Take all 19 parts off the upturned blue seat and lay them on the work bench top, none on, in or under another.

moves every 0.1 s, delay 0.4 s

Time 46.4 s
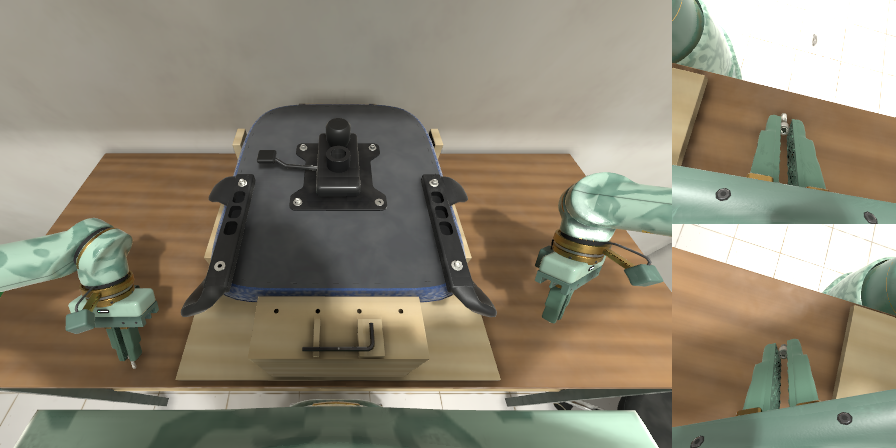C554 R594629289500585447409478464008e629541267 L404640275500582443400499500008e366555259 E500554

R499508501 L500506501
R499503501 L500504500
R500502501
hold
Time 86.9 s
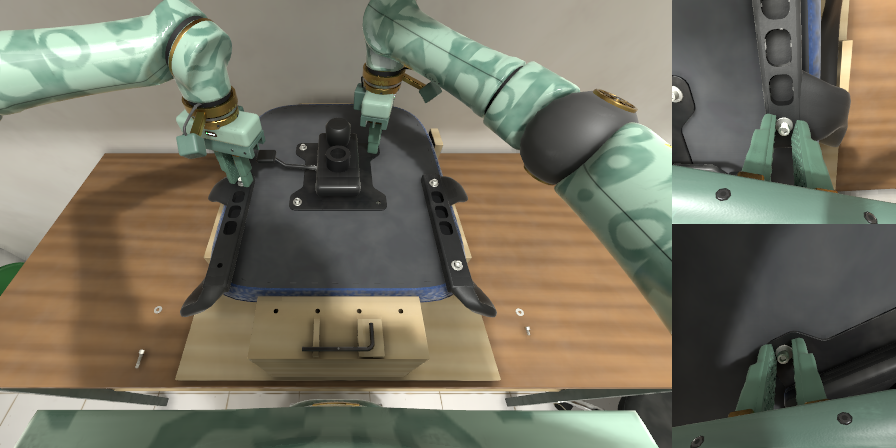C554 R516595368500600500465500406016e559546310 L455591340500600500408500540017e396531299 E500554

R500499500500550500484 L500499499500551499483
R500499500500531500500 L500499500500532499500
R501499500500508500500 L500500500500507500500
R501500500500479500500 L500500500500478501500
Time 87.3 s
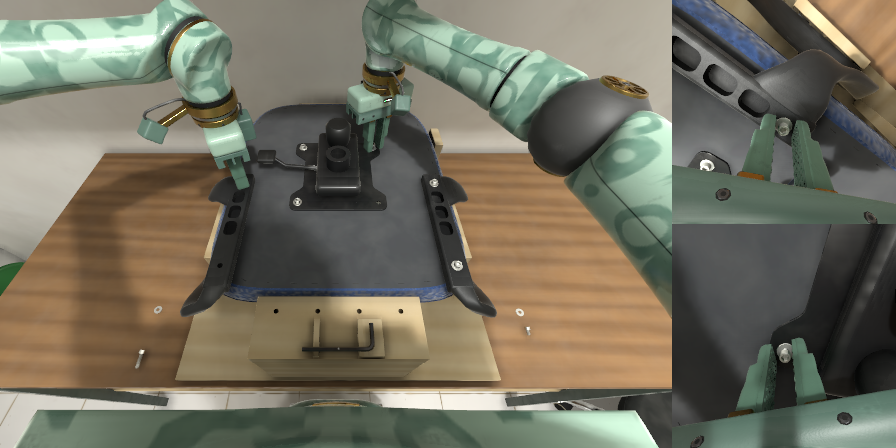C554 R516595368500600500407500464016e560543311 L455592340500600500468500595017e397528299 E500554

R501500500500456500500 L500500500500456500500
R501500500500447500500 L500500500500447500500
R501500500500445500500 L500500500500445500500
R501500499500445500500 L500500500500445500500
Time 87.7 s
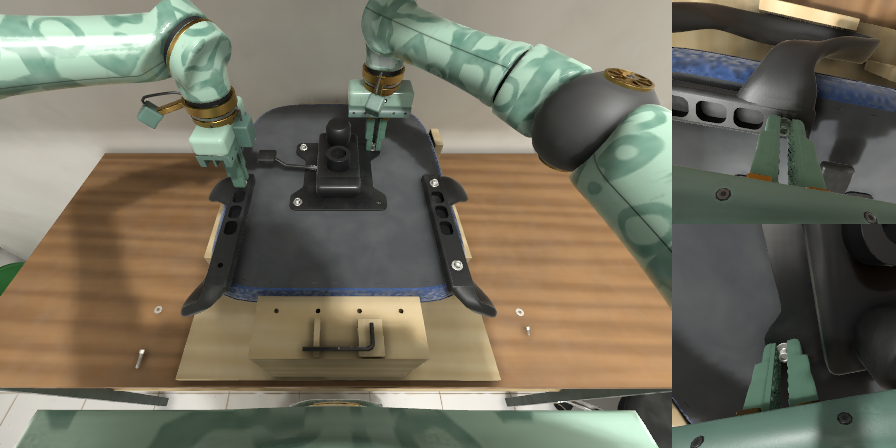C554 R516595368500600500400500495008e560541311 L455591340500600500499500600009e397526299 E500554

R500500499500446500500 L500500500500446501500
R500500499500446501500 L500500500500446501500
R500500498500445501500 L500499500501445501500
R500500498500445500500 L500499500501445500500
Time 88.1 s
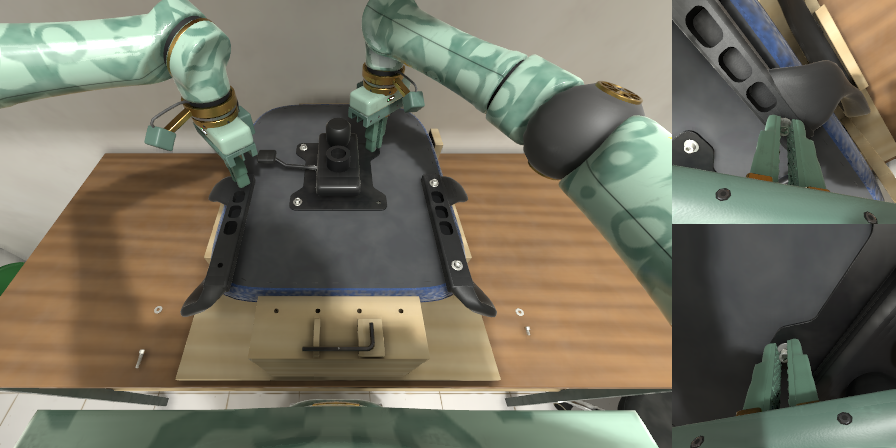C554 R516595369500600500434500424008e559544311 L455591340500600500428501569009e396529299 E500554

R500500498499445500500e498501499 L500499500501446500500
R500500497499445500500 L499499500500446501500
R500500497500445500500 L499499500500445501500
R500500496499445500500 L499499500501445501500
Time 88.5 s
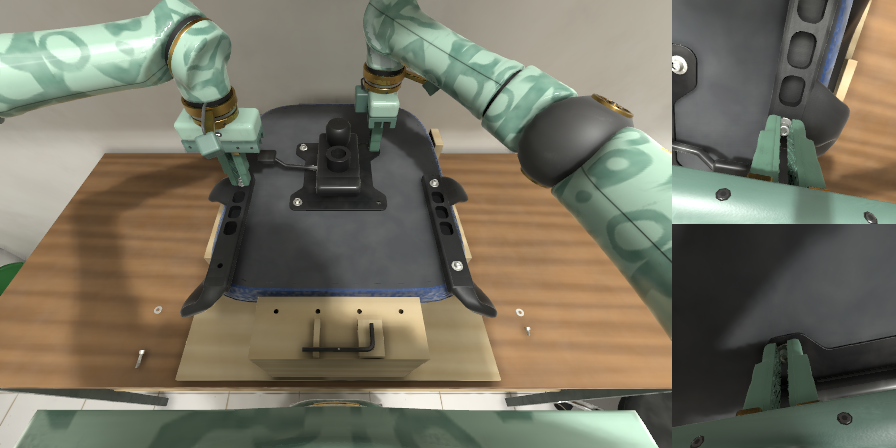C554 R516595369500600500512500401008e559547310 L455591339500600499400500493009e396532299 E500554

R500500496499446500500 L500499500501446501500
R500499496499445500500 L499498500500445500500
R501499496499445500500 L499498499500445500500e501515500
R501499496499445500500 L499498499501445501500
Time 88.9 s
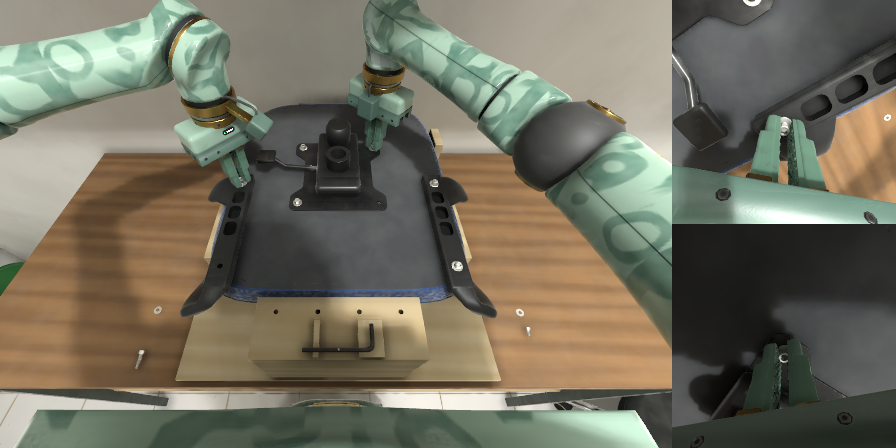C554 R516595369500600501582501442008e558548310 L455591339500600499438499421009e396537298 E500554

R501499496499445500500 L500498499501446501500
R502499496499445500500 L500498499500446501500
R502498496499449499500 L499498499500449501500
R502498496499469499500 L500498499500468500500
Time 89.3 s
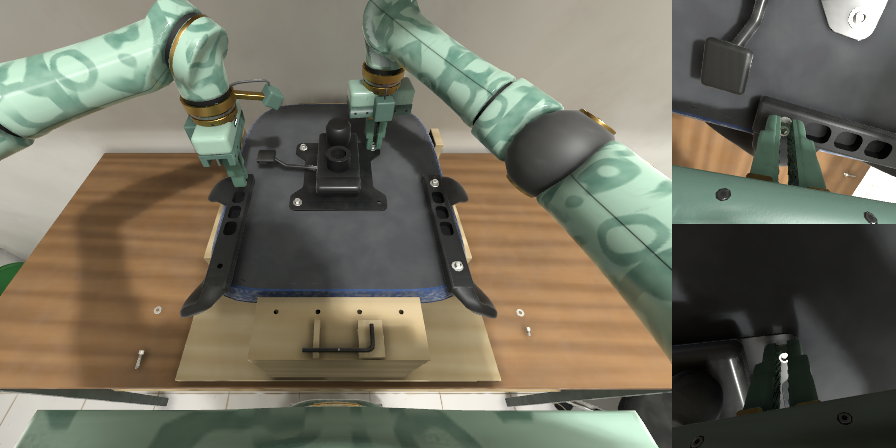C554 R516594369499600501598501521008e557550309 L455591339501600499517499401009e396542298 E500554

R502499496499489500500 L501499498500489500500
L501499498
hold
hold
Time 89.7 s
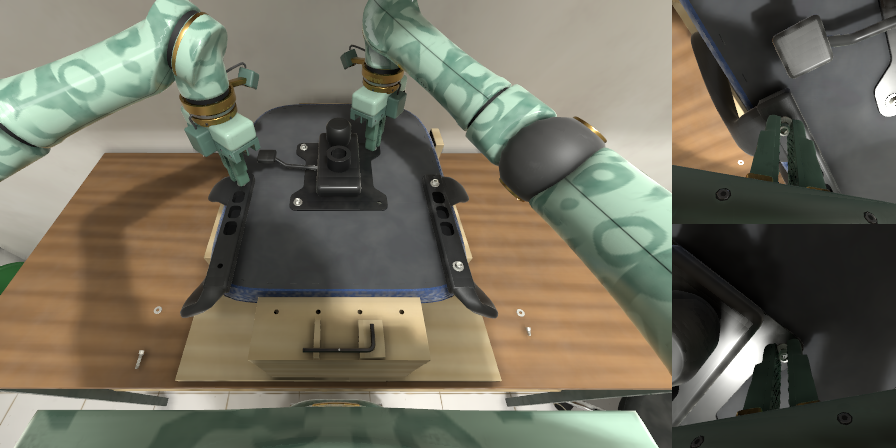C554 R516594369500600500555500583008e556552309 L455590340500600500580500441009e397547298 E500554

hold
L501498497
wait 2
L501499498
hold
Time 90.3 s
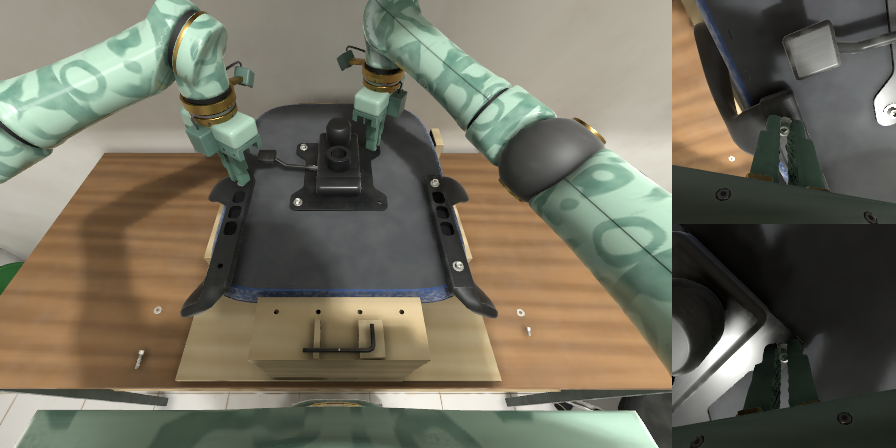C554 R516594369499600500552500586008e556552309 L455591340500600499583500444009e398547298 E500554

hold
R503495497 L501494498
R503490496499501499500 L501489498
R505483494499505499500 L501482498
R508478492499510500500 L499477498500501500500
R518477484497520500500e530489500 L491476493499506500500
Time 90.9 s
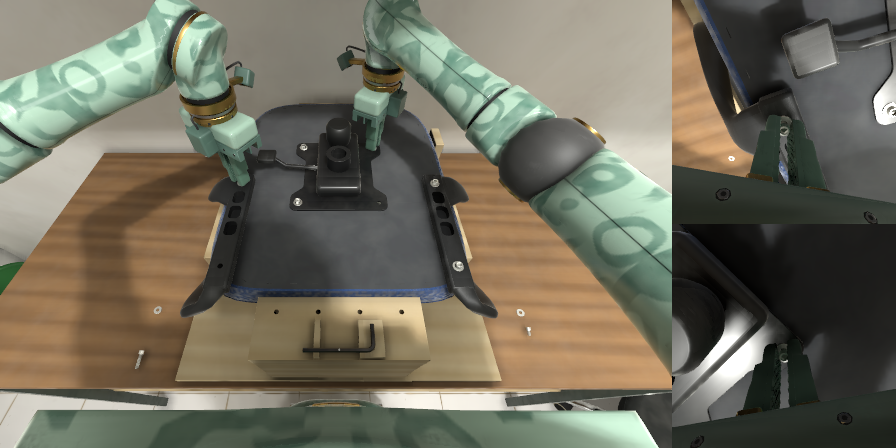C554 R516594369499600500552500586008e556552309 L455590339500600499583500444009e398547298 E500554

R529480475495531499500e545486498 L483479485497513500500
R539486468494540498500 L472484474495522499500
R546493465493545497500 L462491465493530498500
R548496464492547496500 L457495459491533497500
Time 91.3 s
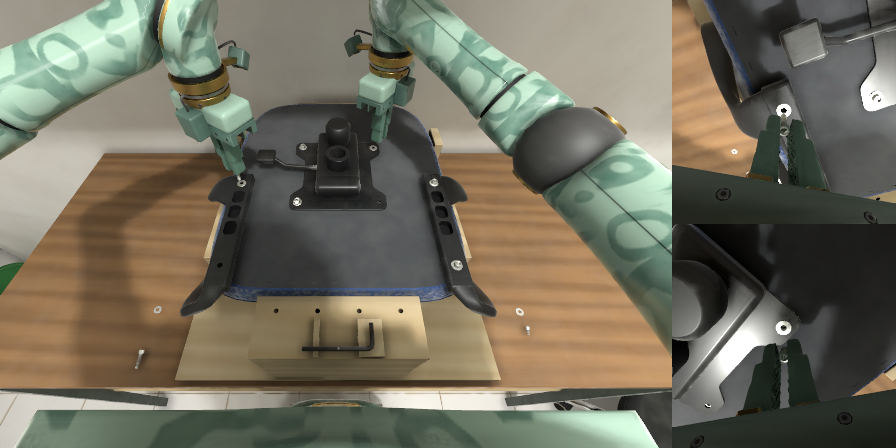C554 R519586366500600499561501579008e559549310 L455582339500600500582500442009e397543299 E500554

R549498464492547495500 L457498456491534497500
R550499464492547493500 L458500455491535496500
R550499464492547492500 L459503455491535494500
R549499465492546491500 L462512457491535493500
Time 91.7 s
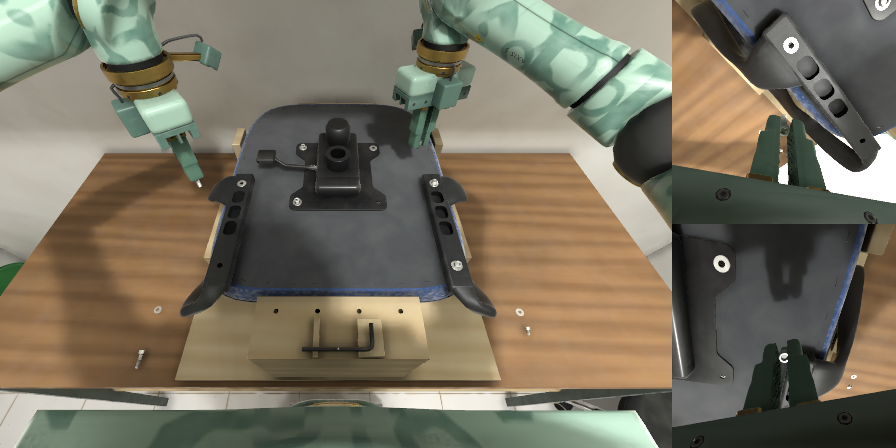C554 R537582353500600491595503530008e582544307 L441576327501600492555493417009e386537291 E500554

R549500465492546490500 L466521459491535492500
R547504464492545489500 L469531462491534491500
R544509463492545487500 L471538464491534490500
R536519462493545486500 L473541466492533489500
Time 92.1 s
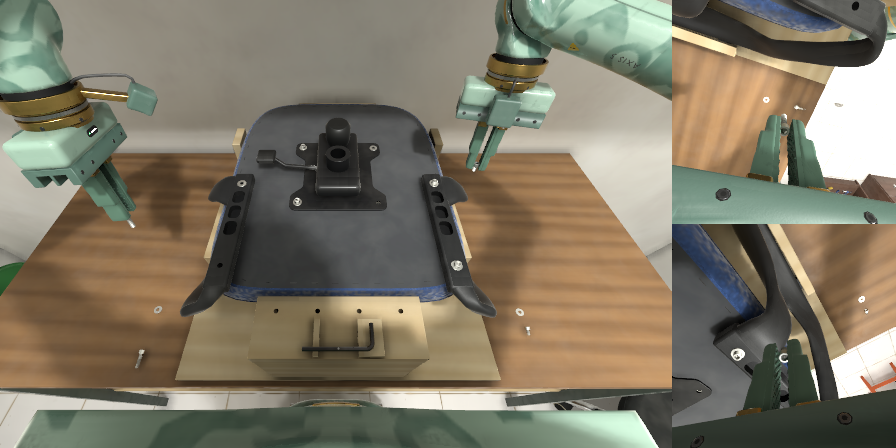C554 R559582337500598480592492461008e605536296 L423577308501598479505479402009e371534274 E500554

R530528460493545485500 L474542469492532488500
R528533459492544484500 L477545474492532487500
R527535459492543483500 L480548480493532485500
R525537462492543481500 L482552485493532484500
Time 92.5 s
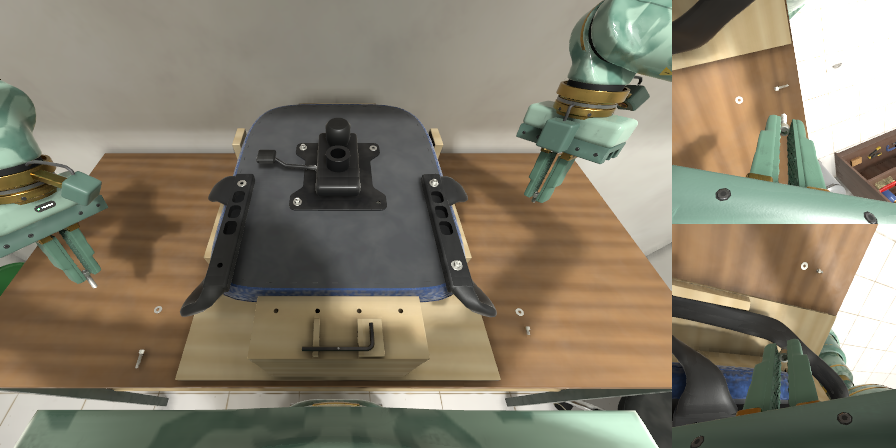C554 R579585322500595470543473414008e620531281 L409592291500594465452470418009e363537257 E500554

R522539466493542480500 L484553488493531484500
R520545472493541479500 L485552490493528484500
R518549478493540479500 L487547491494524485500
R517552483494540477500 L491537494496517489500
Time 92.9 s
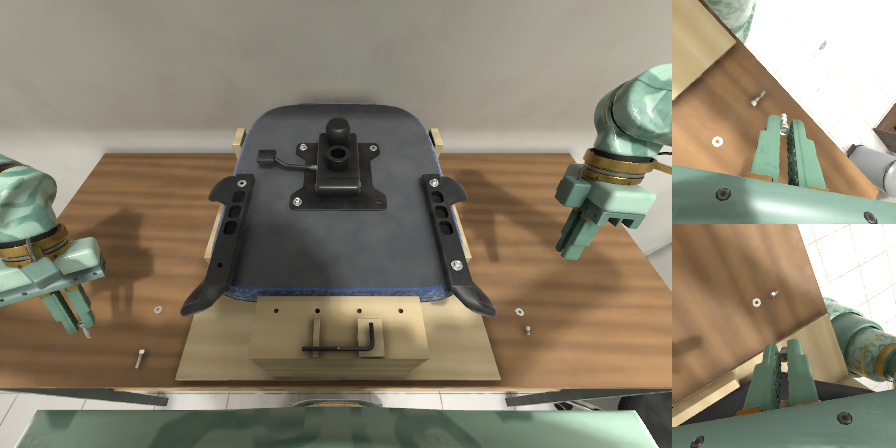C554 R591600304500592460473461412008e629534268 L400613280501589454414477454009e361541249 E500554

R516552486495538477500 L495526498499510494500
R514548488495533479500 L498517501500505497500e504505509
R511540491496526483500 L500511504e504502509
R506529495499516489500 L500508506
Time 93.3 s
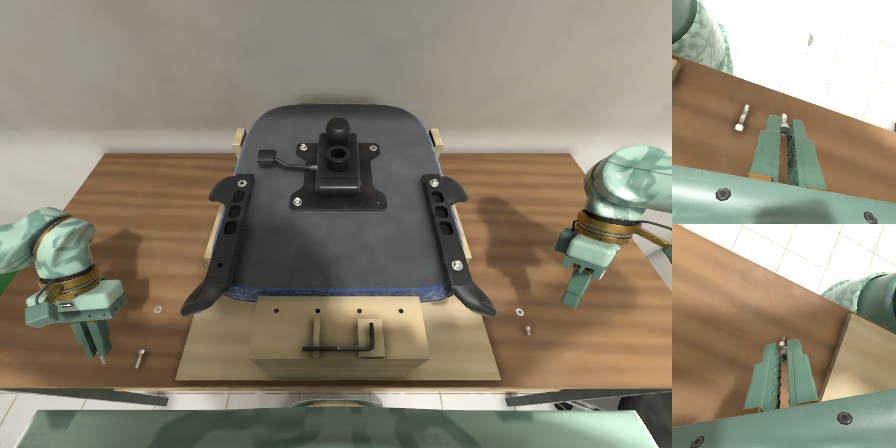C554 R599620293500586450417472452008e631539263 L394635276500583444400496494009e363547254 E500554

R502518499500507495500 L500507504
R501509501 L500506502
R500503502 L500504501
L500503500
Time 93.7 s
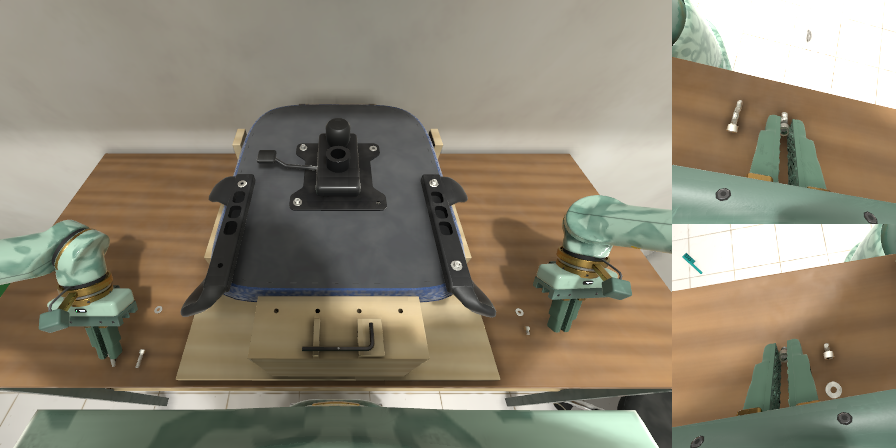C554 R604641288500582443400497496008e627547269 L393643277500582443400500500009e365551259 E500554

hold
hold
hold
R499499500500500500510 L500500498500499500510
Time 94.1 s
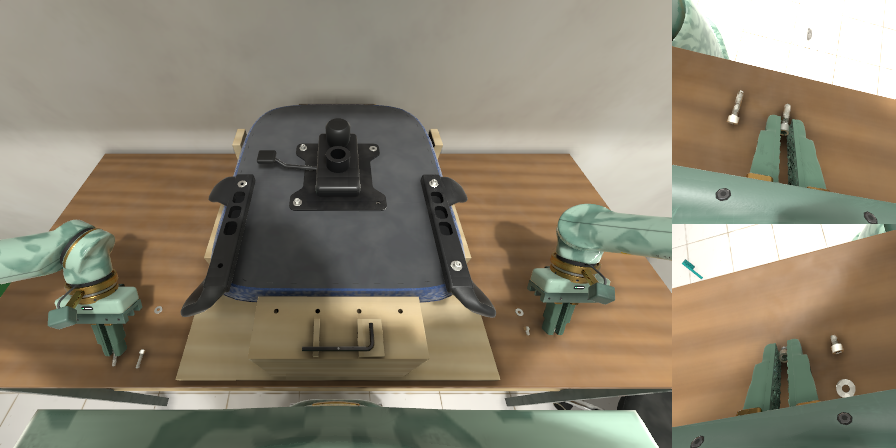C554 R605645289500582443400500500008e626549271 L393645278500582443400500500009e366552261 E500554

R499498500500500500508 L500498498500499500507
R499492500 L500494499
R499485501501499501500 L501489500501501500500
R496472504502496503500 L503479502502504498500
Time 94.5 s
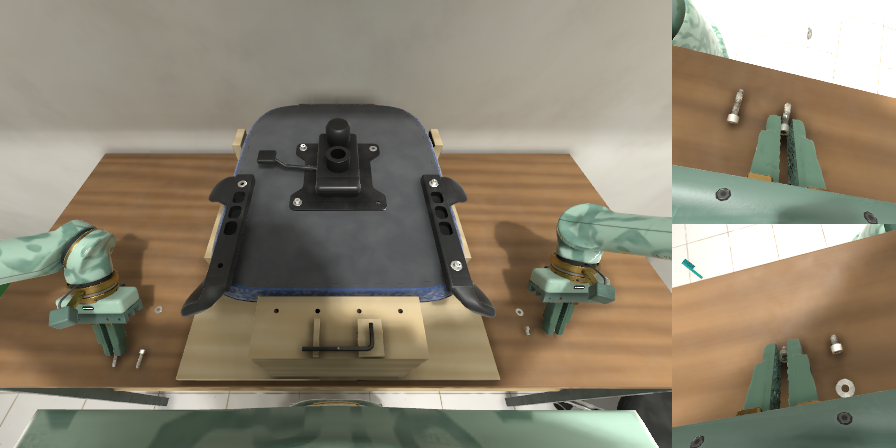C554 R605645289500582443400500500008e626549271 L393645278500582443400500500009e367552261 E500554

R491460507504492505500 L505470504503506496500
R487451511506487508500 L508462506505510493500
R484447514506484510500 L511457507506515491500
R482447517506483510500e503481495 L514455509507517490500
